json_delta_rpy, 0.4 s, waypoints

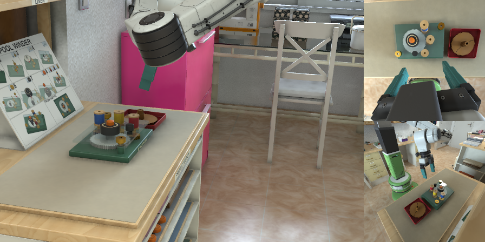R 658 -52 204, 26 4 -96, 15 -99 0, 91. Base. Camera 281 1294 554, 19 -93 -32, -98 -21 3

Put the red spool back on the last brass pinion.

{"arm": {"position": {"x": -5.2, "y": -0.1, "z": 5.3}, "rotation": {"roll": 0.5, "pitch": -1.6, "yaw": 0.9}, "grip": 1.00}, "base": {"forward": -0.1, "left": 0.0, "turn_left": 0.0}}
